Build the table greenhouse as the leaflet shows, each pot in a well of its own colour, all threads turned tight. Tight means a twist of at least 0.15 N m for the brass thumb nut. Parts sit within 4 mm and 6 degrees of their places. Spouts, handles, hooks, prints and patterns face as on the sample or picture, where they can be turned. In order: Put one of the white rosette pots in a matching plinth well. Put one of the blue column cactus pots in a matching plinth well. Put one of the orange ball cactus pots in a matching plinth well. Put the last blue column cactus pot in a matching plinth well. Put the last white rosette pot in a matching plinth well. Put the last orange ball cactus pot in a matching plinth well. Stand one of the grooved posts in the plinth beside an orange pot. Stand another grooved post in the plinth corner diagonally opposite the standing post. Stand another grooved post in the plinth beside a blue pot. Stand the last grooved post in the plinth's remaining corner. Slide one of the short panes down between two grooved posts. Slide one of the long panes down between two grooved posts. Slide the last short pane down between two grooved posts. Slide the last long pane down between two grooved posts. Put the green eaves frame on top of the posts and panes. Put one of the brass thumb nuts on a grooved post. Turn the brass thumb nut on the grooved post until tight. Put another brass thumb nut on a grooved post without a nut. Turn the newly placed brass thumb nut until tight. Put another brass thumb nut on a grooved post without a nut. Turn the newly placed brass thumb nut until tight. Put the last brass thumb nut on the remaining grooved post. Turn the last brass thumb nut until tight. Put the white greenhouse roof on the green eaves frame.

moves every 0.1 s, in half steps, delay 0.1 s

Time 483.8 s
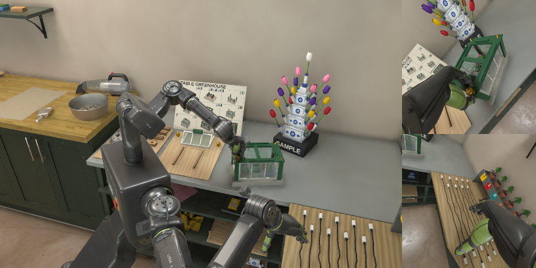C532 R558705417499600500590501545096t515488623i521606624m504606625r487607622l472604602e491685353 L538729558499600500426499433019t516470624i524436625m507436625r490460563l479461556e460659590

L497498501498604499500r500499498e434518542
L499496502498594499500
L499496502498578499500e467518521
L499498502498572499500
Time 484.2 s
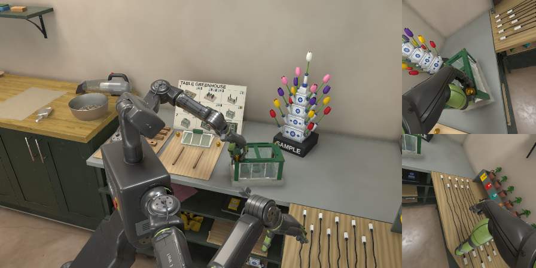C532 R558705417499600500590501545096t515488623i521606624m504606625r487607622l472604602e491685353 L538729558499600500400499492019t516470624i524437625m507436625r490459561l479460555e451662596

L501498503499572497500
L501498503501572498500e502564516
L499498502501572498500e512574512
L498498504500576500500
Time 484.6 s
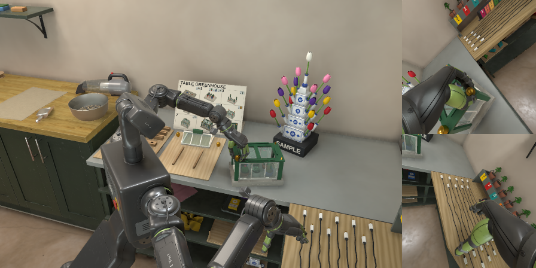C532 R558705417499600500590501544096t515488623i521606624m504606625r487607622l472604602e491685353 L538729558499600500410499544019t516470625i524437625m507436625r490459561l479460555e449671599

L498498504500586500500
L499500502500594500500
L497500501500602500500
L498500499500608500500t498496499i499503499m500501500e592512443
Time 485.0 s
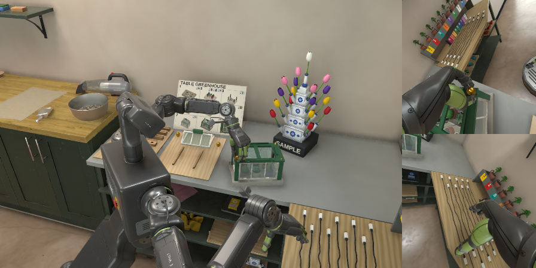C532 R558705417499600500590501545096t515488623i521606624m504606625r487607622l472604602e491685352 L538729558499600500452500588018t516469624i524436625m506437625r490459560l479460555e457682597

L498500499501610498500
L498498499501594498500
L498498499500552500500
hold
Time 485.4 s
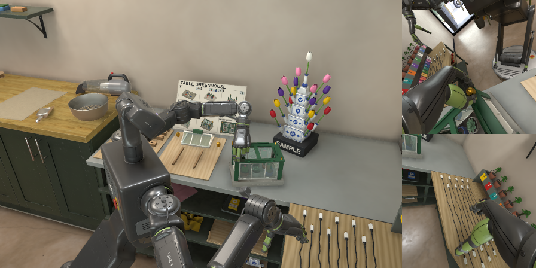C532 R558705417499600500590501545096t515488623i521606624m504606625r487607622l472604602e491684352 L538729558500600499530501595019t516470625i523437625m506437625r490459560l479460555e477684583

hold
hold
L497498501502494501500t499497500i500502500
L497498501502482501500t500499500i500501500
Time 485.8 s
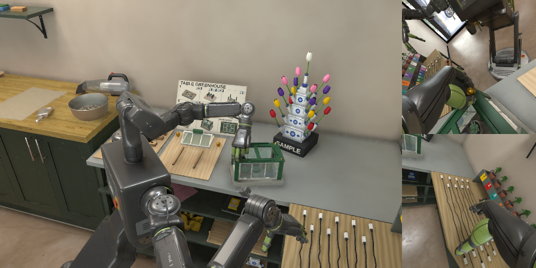C532 R558705417499600500590501545096t515488623i521606624m504606625r487607622l472604602e491684352 L538729558499600499532501595019t515470625i523437625m506437625r490459560l479460555e477684583

L495498502503448499500t501502500i500498500m500498500e452496542
L495500502501412498500t501504500i500496500m500496500
L495498502498394499500i500496500m500496500e412494565
L497496501498390499500t500503500m500497500r500500501l500500501
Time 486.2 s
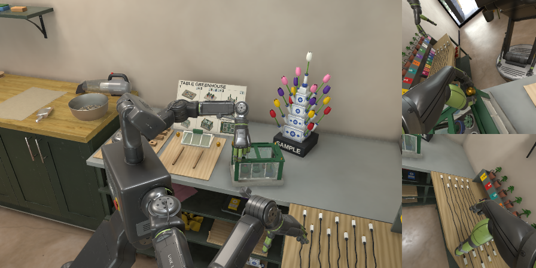C532 R558705417499600500590501544096t515488623i521606624m504606625r487607622l472604602e491685353 L538729558499600501486499599024t516473625i523434625m506434625r490459560l479460555e463683594

L498496499498398499500r500500502l500501502e423470539
L496498498498408499500m500499500l500501503e438452524
L498496499501414498500i500499500r500500502
L498498499501420498500r500500502l500500502
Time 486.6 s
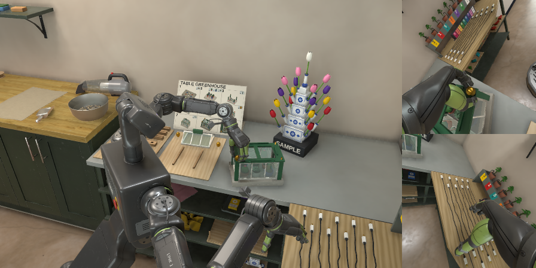C532 R558705417499600500590501544096t515488623i521606624m504606625r487607622l472604602e491685353 L538729558499600500423499564028t516475625i524432625m506432625r490459562l478461557e450674600

L498498499498424499500
L498498499498426499500r500500502
L498498499500424500500l501500501e509484493
L497498501500424500500t499500499
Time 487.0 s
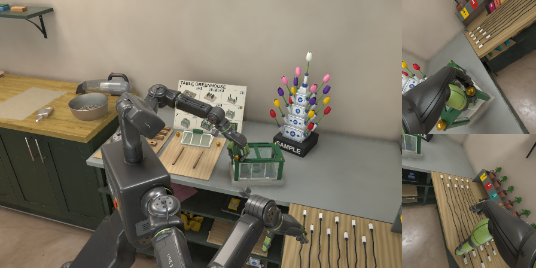C532 R558705417499600500590501544096t515488623i521606624m504606625r487607622l472604602e491685353 L538729558499600500401499514029t516475625i524432625m506432625r490459565l478461559e449668598

L500498500498416499500r500501501
L500498500498404499500t499500500
L500498500500396500500e570474454
L499498502500392500500
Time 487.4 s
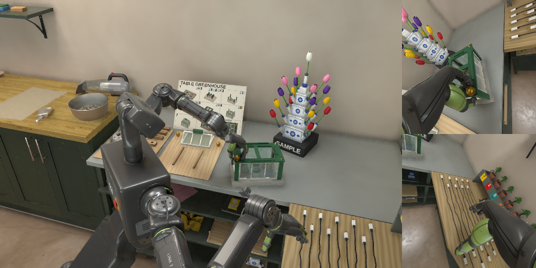C532 R558705417499600500590501545096t515488623i521606624m504606625r487607622l472604602e491685353 L538729557499600499413499450029t515475624i524432625m506432625r491460566l479461559e459664592

L499498502500390500500e582484435
L497498501499390502500
L497498501499390502500e572504433
L497500501499390502500e565490423
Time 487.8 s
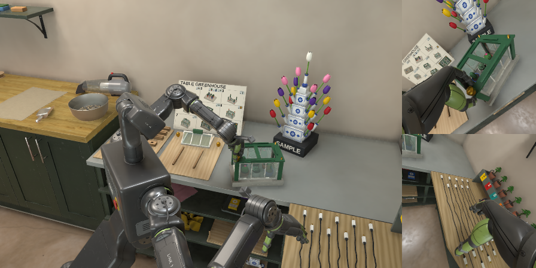C532 R558705417499600500590501544096t515488623i521606624m504606625r487607622l472604602e491685353 L538728558500600500476500403029t515475625i524432625m506432625r491460566l479461559e475663579

L498500499499414502500e546486437
L498496499500458500500
L496498500500490500500
hold
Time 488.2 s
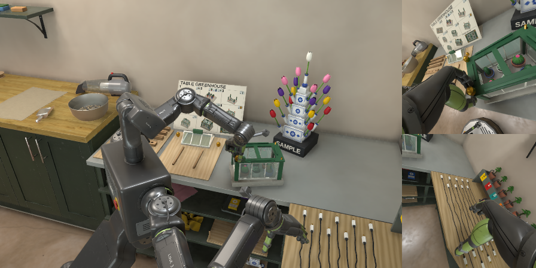C532 R558705417499600500590501545096t515488623i521606624m504606625r487607622l472604602e491685353 L538728558500600500525500403029t515475625i524432625m506432625r491460566l479461559e481661571

hold
L498500499500506500500t500494500i500504500m500505500
L500500500500518500500
L499498502500550500500t500495500i500505500m500505500
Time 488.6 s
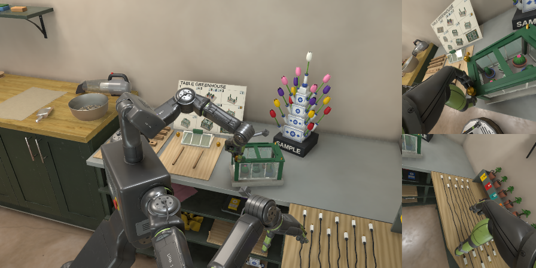C532 R558705417499600500590501545096t515488623i521606624m504606625r487607622l472604602e491685353 L538729558499600500524500403027t515474625i524432625m506433625r491460566l479461559e481661571

L497498503500582500500t500498499i500500499m500500499e457480540
L495498502498596499500t500497498i500500499m500501499r499499498l500500498
L496498500498598499500t500496499r500500497
L498498499501600498500t500496499i500502500m500502500r500500497l500500497e434500559
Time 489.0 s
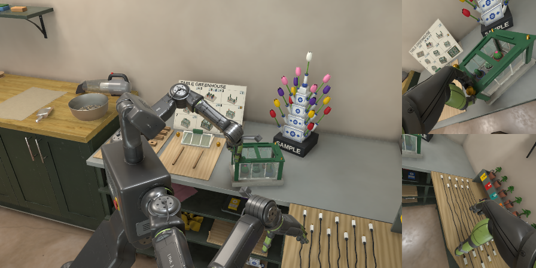C532 R558705417499600500590501545096t515488623i521606624m504606625r487607622l472604602e491685353 L538729558499600500472500404020t515470624i524435625m506436624r490460566l479461559e473658579

L498498499501600498500i500503500r500500497
L498496499500598500500i500502500l500499498e430514553
L497498501500598500500r500499498
L497498501500592500500t497497499e442522538
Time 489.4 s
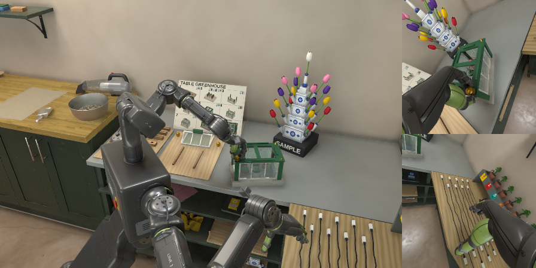C532 R558705417499600500590501545096t515488623i521606624m504606625r487607622l472604602e491685353 L538729557499600500415499448019t517469624i524436625m506436625r490460562l479460556e458660591

L497498501498584499500e458510523
L500496500499564497500
L500496500501530498500
L499498502501508498500
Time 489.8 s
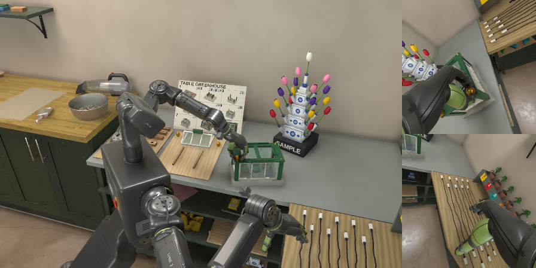C532 R558705417499600500590501544096t515488623i521606624m504606625r487607622l472604602e491685353 L538729557500600500400500508018t516469624i524436625m506436625r490459561l479459555e449663597

hold
hold
Lt498487497i499505499m500507498
L497498501499502502500t500473490i498512496m499514494l500500499
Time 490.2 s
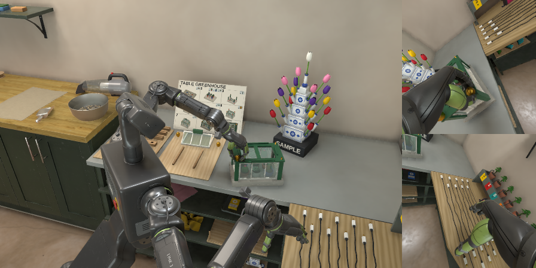C532 R558705417499600500590501544096t515488623i521606624m504606625r487607622l472604602e491685353 L538729557500600500400500509019t516470624i524437625m506436625r490459561l479459555e449664597

Lt503460480i497519493m499520490r499499498l500500498
L499498502500506500500t503461479m499520489r500500497
L498498504500524500500t502461480i497519493m499521489r500499497l500499498
L498498504500538500500t501462480i497518493l500499498
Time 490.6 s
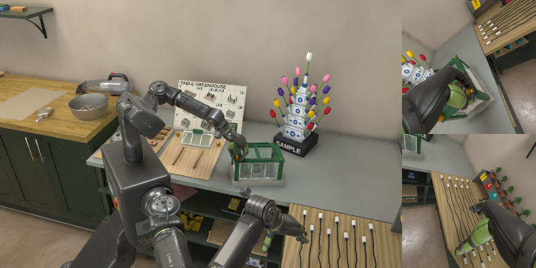C532 R558705417499600500590501545096t515488623i521606624m504606625r487607622l472604602e491685353 L538729557499600500401499513014t518467624i523439624m508437625r490459559l478459553e448665598

L499498502498528499500t500464482i498517494m496519491r500499498
L497498501t499467485i498513495m494516492l500500499
L497498501501504498500t498472488i498510496m496514494r499499499l500500499
Lt498476491i498509497m499512495
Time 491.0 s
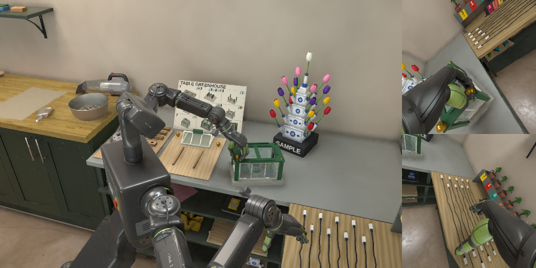C532 R558705417499600500590501545096t515488623i521606624m504606625r487607622l472604602e491685353 L538729557499600499404500529014t517467624i524439625m506438625r490458557l478458552e448667599

Lt498478492i499508497
L500498504500502500500t498479492i499508497
L500500504500522500500
L500500504500540500500
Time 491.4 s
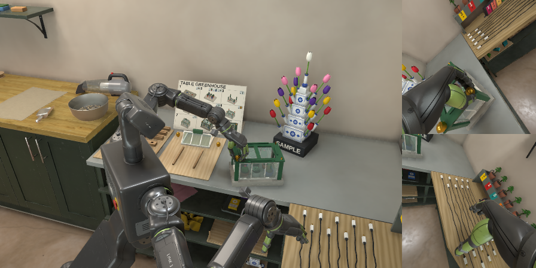C532 R558705417499600500590501545096t515488623i521606624m504606625r487607622l472604602e491685353 L538729557500600500405500530015t516468624i524439625m506437625r489457556l478458551e448667599

L500498504500532500500t498474489i498510496m500514493e506518502
Lt497471488i498511496m500515493
Lt496469486i498512495m500516492
L498498504t496467485i498513495m500517492
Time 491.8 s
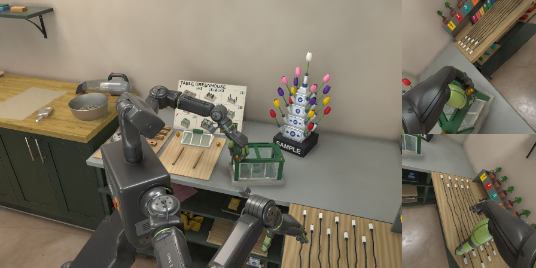C532 R558705417499600500590501545096t515488623i521606624m504606625r487607622l472604602e491685353 L538729558499600500413499548013t519467624i523439624m505438625r489457556l478458551e449670599

L498498504500502500500t495469485m500516492
L500500504500516500500t494470486i498512496
L500500504501528498500t494471487i498511496m500516492
L500498504501522498500t493472488m500515493
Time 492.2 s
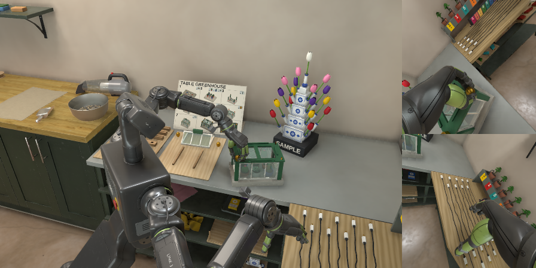C532 R558705417499600500590501545096t515488623i521606624m504606625r487607622l472604602e491685353 L538729558499600500416500555013t519467624i524440624m506438625r489457556l478458551e449673599

Lt492474489i498510497m500514494
L501500503t491476490i498509497m500513494
Lt490477490i498508497
L501500503500502500500t490479491i498507497m500511494
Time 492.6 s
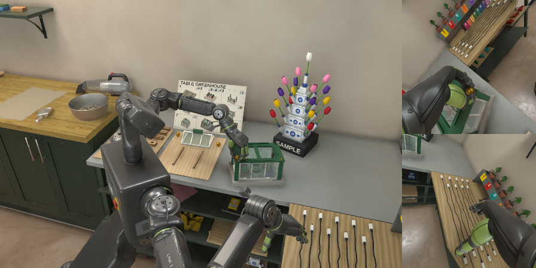C532 R558705417499600500590501545096t515488623i521606624m504606625r487607622l472604602e491685353 L538729558500600500420500560014t519467624i524439625m506438625r489457556l478458551e450673599

L500500504500516500500t489480492i499507498m499511495
L500500504500528500500t490477490i499508497m499513494e515508495
L502500505500522500500t491471487i498512496m499516492
Lm500517492
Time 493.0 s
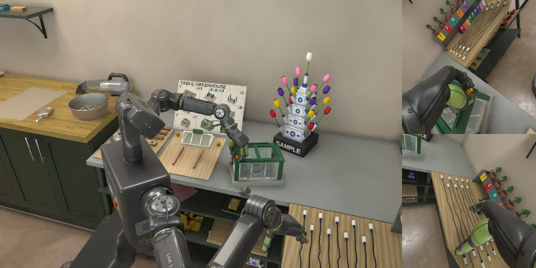C532 R558705417499600500590500545096t515488623i521606624m504606625r487607622l472604602e491685353 L538729558500600500428500570014t519467624i524439625m505438625r489457556l478458551e451675599

L501500503t492468485i497513495m500517491
Lm501518491
L501500503500504500500t492469485m501517491
L501500503500516500500
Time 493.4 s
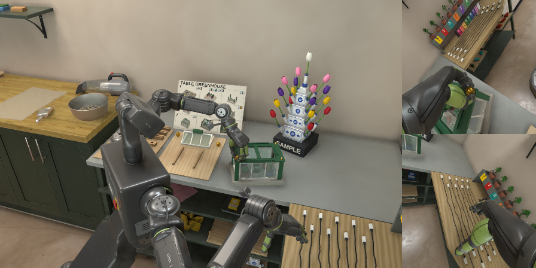C532 R558705417499600500590501545096t515488623i521606624m504606625r487607622l472604602e491685353 L538729558500600500429500571014t514467624i524439625m506438624r489457556l478458551e452675599

L499500502500526500500t497471487m499515493
L499500502500522500500t497472488i498512496
Lt497473489
L500500500t497474489
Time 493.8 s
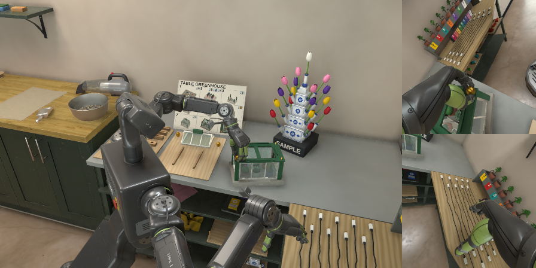C532 R558705417499600500590501544096t515488623i521606624m504606625r487607622l472604602e491685353 L538729558500600499439500579014t513467624i524438625m505438624r489457556l478458551e454677598

Lt497475490i497512496m500514494
L500500500500504500500t497476490i497511496m500513494
L500500500502524501500m500512494
L500500500502542501500t497477491
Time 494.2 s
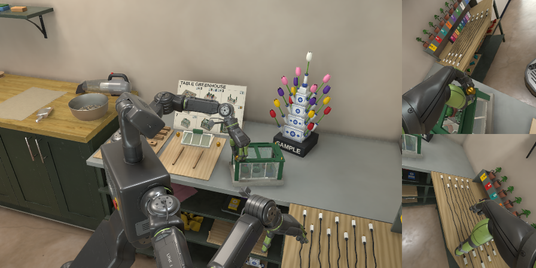C532 R558705417499600500590501545096t515488623i521606624m504606625r487607622l472604602e491685353 L538729558500600499442500581014t513467624i524438625m505439624r489457556l478458551e454677598

L500500500500532500500t497476490m501513494
Lt496474489i498513496
L498500499500504500500t495473488i498514495
Lt495472488
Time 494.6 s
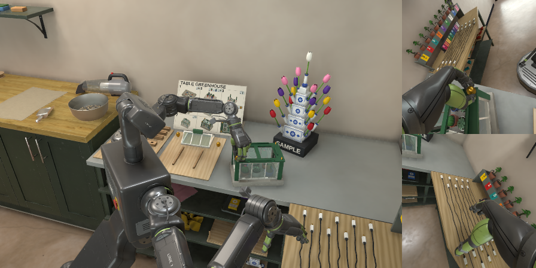C532 R558705417499600500590501545096t515488623i521606624m504606625r487607622l472604602e491685353 L539729559499600499457500590014t516467624i525438625m506439624r489457556l478458551e458680596

hold
L498500499500506500500t495473488
L498500499500526500500t495474489
L498500499500542500500
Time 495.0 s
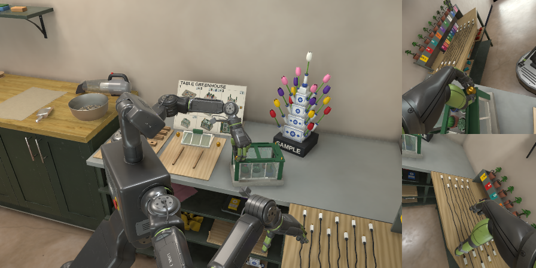C532 R558705417499600500590501545096t515488623i521606624m504606625r487607622l472604602e491685353 L539729559499600500464500593014t516467624i525438625m506439624r489457556l478458551e460680595

L498500499500532500500e524500484
hold
Lt493474489i497513496m500510495
hold
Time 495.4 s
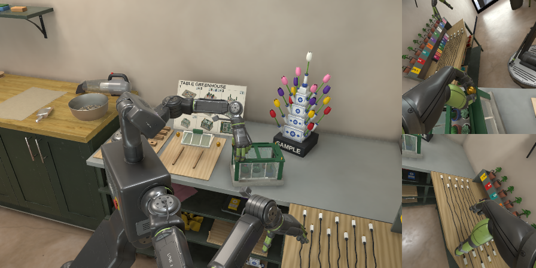C532 R558705417499600500590501545096t515488623i521606624m504606625r487607622l472604602e491685352 L539729558499600500477500597014t517468624i525438625m506440624r489457556l478458551e464680593

Lt495481493i498510497m500508497
Lt497493498i499504499m500503499
Lt500501500i500499500m500499500
L496500500t499503500i500497500m500497500
Lt499505500i500495500m500495500
Lt497506500i500494500m501492501r500501502l501502502
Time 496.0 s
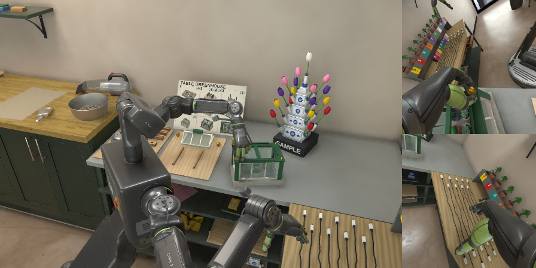C532 R558705417499600500590501544096t515488623i521606624m504606625r487607622l472604602e491685352 L539729558499600500477500597018t518470624i525436625m506439624r489457556l478458551e464680593

Li499497500m501492501r500502506l501503503
Lt498502500m500496501r500501504l500501504
Lm500499500l500500503
Lr500500502l501500502
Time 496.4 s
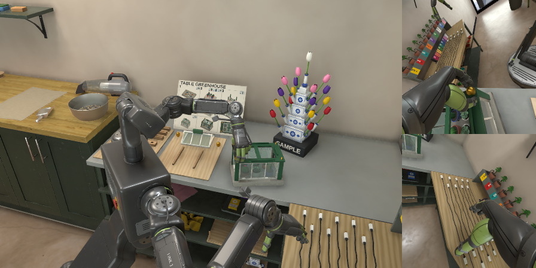C532 R558705417499600500590501544096t515488623i521606624m504606625r487607622l472604602e491685352 L539729558499600500477500597030t516475624i524431625m507430625r490459561l478461554e464680593

Lm500501500l501500502
Lr500500502
Lr500500502l500500502
Lt500499500r500501503l500500503
L496498500501494498500r500500502l500500502
L496496500501482498500r500500502
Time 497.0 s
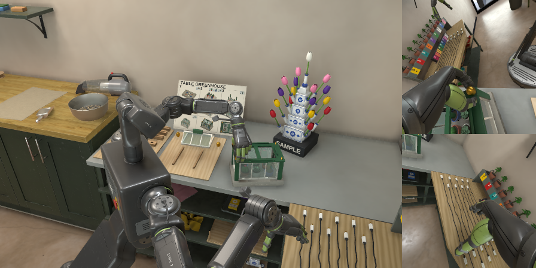C532 R558705417499600500590501545096t515488623i521606624m504606625r487607622l472604602e491685352 L539729558499600500477500597029t515475624i524431625m507431625r490459565l478461559e463680594

L496496500500450500500r500500501
L497498501500418500500e440474529
L498498499500408500500
L496496498500414500500e457446510
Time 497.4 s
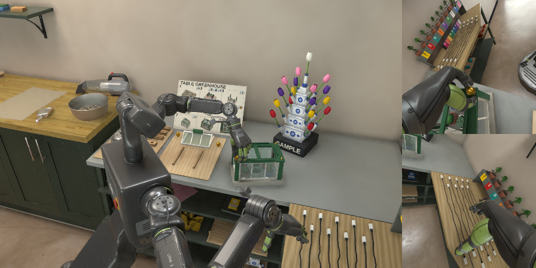C532 R558705417499600500590501545096t515488623i521606624m504606625r487607622l472604602e491685353 L538729558499600500438499578029t515475624i524431625m506431625r490459566l478461559e453675598

L499496497498422499500
L498498499498426499500e482438490
L498500499500428500500
L498498499500430500500e505468487
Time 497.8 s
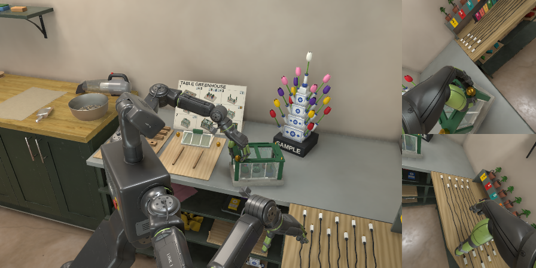C532 R558705417499600500590501544096t515488623i521606624m504606625r487607622l472604602e491685353 L538729558499600500405499532029t515475624i524431625m506431625r490459566l478461559e449662597

L498496499498426499500e514508497
L499498502498422499500e527530498
L499498502500414500500e543518486
L499500502500404500500
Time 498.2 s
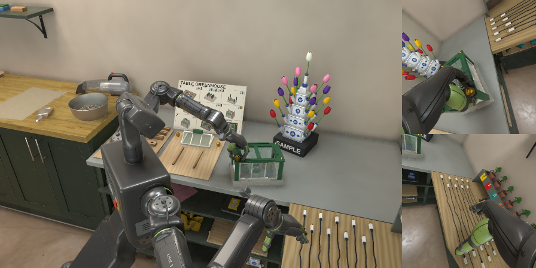C532 R558705417499600500590501544096t515488623i521606624m504606625r487607622l472604602e491685353 L538729558499600499403499477029t515475624i524431625m506431625r490459566l478461559e454665595

L500498500500396500500
L499498502500396500500e576482443
L497498501500426500500
L497498501502468501500
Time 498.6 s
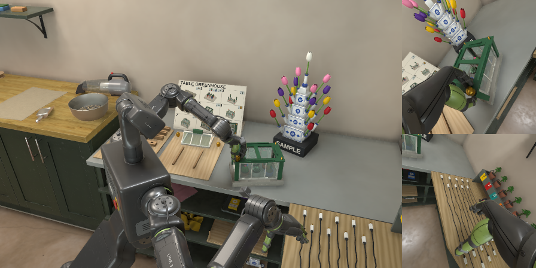C532 R558705417499600500590501545096t515488623i521606624m504606625r487607622l472604602e491685353 L538729558500600499437499422029t515475624i524431625m506431625r490459566l478461559e466663588

hold
hold
L495498502500506500500t500498500i500502500m500502500
L495496502500516500500t500495500i500504500m500505500
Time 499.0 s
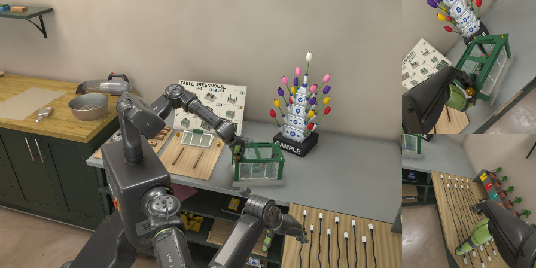C532 R558705417499600500590501545096t515488623i521606624m504606625r487607622l472604602e491685353 L538729558499600500449500414029t515475624i524431625m506431625r490459566l478461559e468662585

L497496503500540500500i500504500m500505500
L497498501500558500500t499496500i500504500m500504500
L497498503500542500500i499500500m500501500l501500500
L497498501t500497499i499500500m500500499r500500498l501500498
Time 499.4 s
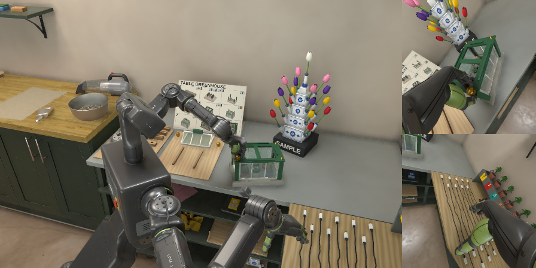C532 R558705417499600500590501544096t515488623i521606624m504606625r487607622l472604602e491685353 L538729558499600500425500433020t515470625i524435625m506437625r490459566l478461559e462664591

Lt500495498i500503499m500502499r500500497
Lt500496499l500500497
Li500503500r500500497
L497498501l500499498
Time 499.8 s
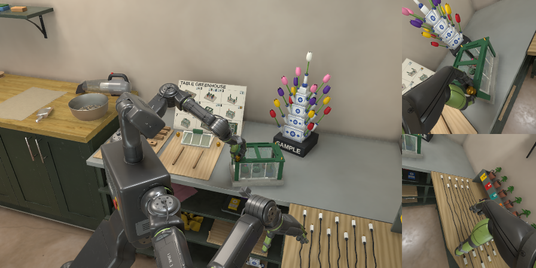C532 R558705417499600500590501545096t515488623i521606624m504606625r487607622l472604602e491685353 L538729558499600500424500435018t514469624i524436625m506437625r490459563l479461557e462664591

L497498501498502499500t502496499r500499498
L498498499
L501498498i500502499
L501498498500502500500
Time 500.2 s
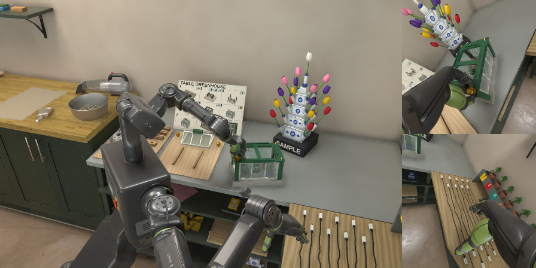C532 R558705417499600500590501544096t515488623i521606624m504606625r487607622l472604602e491685353 L538729558499600500423499436018t515469624i523436626m506438625r490459561l478460555e461664591

hold
L498498499
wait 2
L499498497t503486496i499507498m500506498
L499498497500502500500t504472489i498514495m499512494r500500499
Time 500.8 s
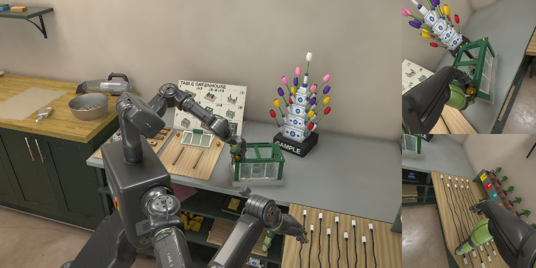C532 R558705417499600500590501545096t515488623i521606624m504606625r487607622l472604602e491685353 L538729558499600500423499436018t515469624i524436625m506438625r490459561l478460555e461664591

Lt506460480i497521492m499519491r500499498l500500498
L501498498500506500500t507460479m499519491r500499497e496492500
L500498500501524498500i497521491l501499498
L498498499501538498500t506461480i496520492r500499497l501499498
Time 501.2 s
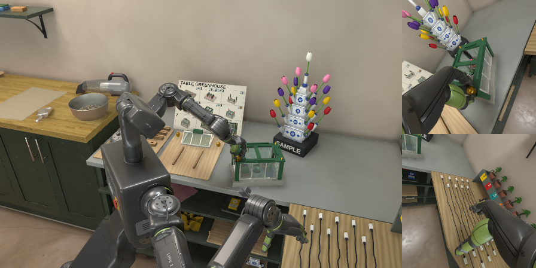C532 R558705417499600500590501544096t515488623i521606624m504606625r487607622l472604602e491685353 L538729558499600500420499440014t516467624i524437625m508440624r490458559l478460553e461664591

L498498499498528499500t503465483i496519493m497515493l500499498
L499498497498512499500t500469486i497517494m497512494
Lt499472488i499515495m497510495
Lt498475490i499514495m499508496
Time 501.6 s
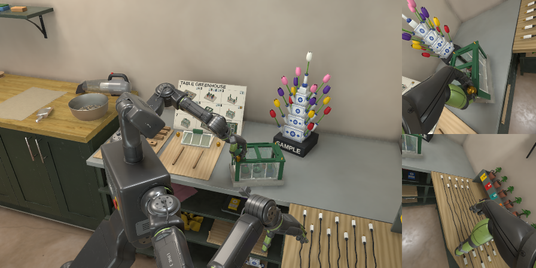C532 R558705417499600500590501544096t515488623i521606624m504606625r487607622l472604602e491685353 L538729558500600500411500454014t519467624i523436625m507441624r490457556l478458551e457665594

Lt499482494i499511497m500506498
Lt500494498i499504499m501502499
Lt501501500i499499500m500499500
Lt501503500i499497500m500497500
Lt500504500i499495500m500495500
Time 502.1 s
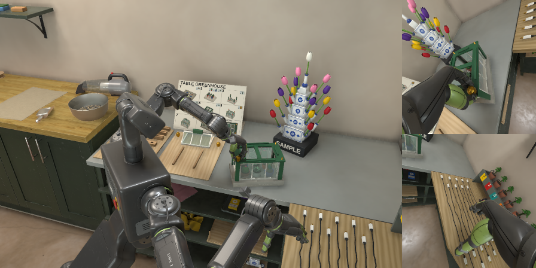C532 R558705417499600500590501545096t515488623i521606624m504606625r487607622l472604602e491685353 L538729557500600500411500454019t519470624i523434626m506439624r490457556l478458551e457665594

Lt498507500i500494500m500492500r500501502l501502502
Lt497505500i500497500m500492501r500502506l501503503
Li501501500m500496501r500501505l500502505
Lr500501503l500501504
